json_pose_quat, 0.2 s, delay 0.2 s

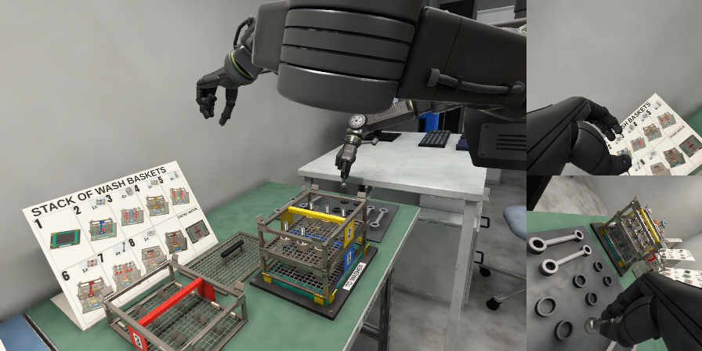R 511 -311 124, 23 3 -97, -16 99 -1, 4, tips 13 29 105, 19 43 106, 5 49 105, -8 33 51, -18 33 46. L 560 278 432, 37 0 -93, -93 0 -37, 26, tips 12 -20 105, 20 -59 105, 5 -58 105, -9 -34 56, -18 -33 50. Base. Camera 97 729 502, 58 -75 -31, -80 -59 -8
{"right": {"position": [0.511, -0.311, 0.124], "rotation": [0.115, -0.082, 0.990, 0.005], "gripper": 0.004, "thumb": [0.013, 0.029, 0.105], "index": [0.019, 0.043, 0.106], "middle": [0.005, 0.049, 0.105], "ring": [-0.008, 0.033, 0.051], "little": [-0.018, 0.033, 0.046]}, "left": {"position": [0.560, 0.278, 0.432], "rotation": [0.135, -0.693, 0.696, -0.133], "gripper": 0.026, "thumb": [0.012, -0.020, 0.105], "index": [0.020, -0.059, 0.105], "middle": [0.005, -0.058, 0.105], "ring": [-0.009, -0.034, 0.056], "little": [-0.018, -0.033, 0.050]}, "base": [0.000, 0.000, 0.000]}

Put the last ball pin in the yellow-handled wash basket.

{"right": {"position": [0.493, -0.244, 0.208], "rotation": [0.154, -0.069, 0.986, 0.003], "gripper": 0.000, "thumb": [0.014, 0.038, 0.102], "index": [0.019, 0.044, 0.105], "middle": [0.005, 0.044, 0.103], "ring": [-0.008, 0.034, 0.049], "little": [-0.018, 0.035, 0.044]}, "left": {"thumb": [0.013, -0.020, 0.105], "index": [0.020, -0.060, 0.105], "little": [-0.017, -0.033, 0.050]}}
